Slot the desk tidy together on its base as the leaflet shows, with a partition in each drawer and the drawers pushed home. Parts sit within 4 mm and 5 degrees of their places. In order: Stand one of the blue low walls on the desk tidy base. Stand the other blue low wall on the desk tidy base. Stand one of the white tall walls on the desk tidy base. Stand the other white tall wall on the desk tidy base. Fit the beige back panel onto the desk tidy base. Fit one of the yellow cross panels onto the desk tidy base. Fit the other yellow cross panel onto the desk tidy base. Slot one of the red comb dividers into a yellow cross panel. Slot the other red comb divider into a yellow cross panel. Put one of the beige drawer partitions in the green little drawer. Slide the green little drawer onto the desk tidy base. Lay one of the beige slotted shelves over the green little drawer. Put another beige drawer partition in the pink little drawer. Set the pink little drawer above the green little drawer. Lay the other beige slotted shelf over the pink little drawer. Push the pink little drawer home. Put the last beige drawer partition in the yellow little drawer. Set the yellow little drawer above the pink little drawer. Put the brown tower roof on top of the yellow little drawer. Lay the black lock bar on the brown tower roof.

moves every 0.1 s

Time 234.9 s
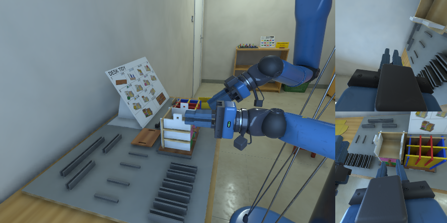C524 R536565408418557503503500600028e648547451 L510557373403499524499600500012e616546298

hold
hold
R496501516497506498488 L501506498509496492500
R491502533493513495500 L503513497518492483500
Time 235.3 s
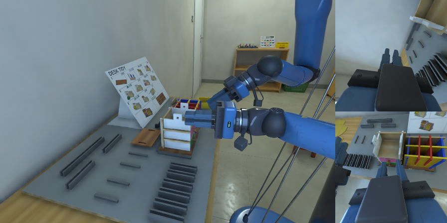C524 R535565411419559505507502600028e649548450 L510558373402503522504600506012e616547297

R488503544491518493500 L503516497521491480500
R487504550490521492500 L503517497521491480500
R487504553489522491500 L504517497521491480500
R487504553489522491500 L505516498521491480500
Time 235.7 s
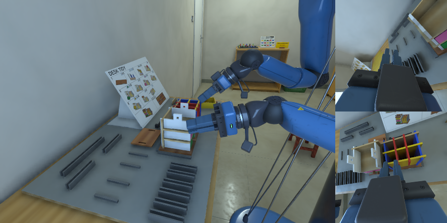C524 R531567433430569517537515592016e647550436 L512566372405529513532587538012e613548298

R488505552490521491500 L505516499521491480500
R489506552490521491500 L505516499520491480500
R489507552490522491500 L505515499520491480500
R488509551490522491500 L506515500521491481500
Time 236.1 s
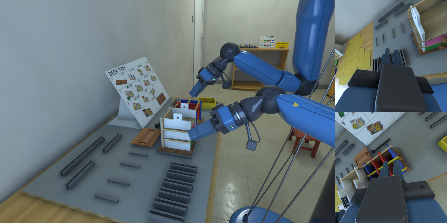C524 R527569453444579524563522575016e630554429 L514572371415551513546562564012e614549302

R488511550490522492500 L507515501520491481500
R488513549490522492500 L507514501519491481500
R487514548489522491500 L506511501517492483500
R487516547489522491500 L505509501515494486500
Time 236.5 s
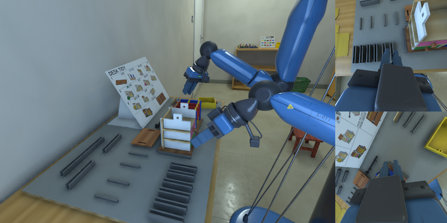C524 R522575478465590524588523541016e610554435 L517579371432571521548521585012e616550307

R487517546490522492500 L504508501512495489500
R486518545490522492500 L503506500509496492500
R485519544489522492500 L503504500506497494500
R485519543489521492500 L502503500504498496500
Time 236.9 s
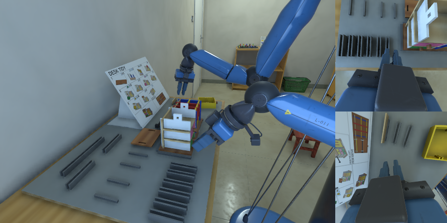C524 R516584499484597516599516506016e591548449 L518582371441576527544502590012e617550309

R485519541490520493500
R486519538491519493500
R488517532492517494500
R490514525494513496500
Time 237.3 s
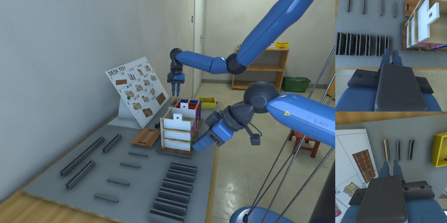C524 R511592516497600504597504475016e576536465 L518582371442577528544500590012e617550310

R493510515496508497500
R497505506498504499500
hold
hold
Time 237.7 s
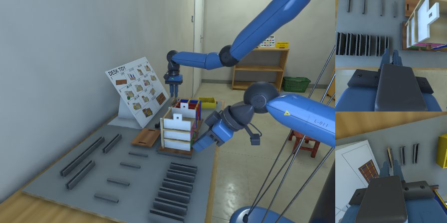C524 R509596520500600499595500467016e571530470 L518582371442577528544500590012e617550310

hold
R499500500
R499503500
R500509500
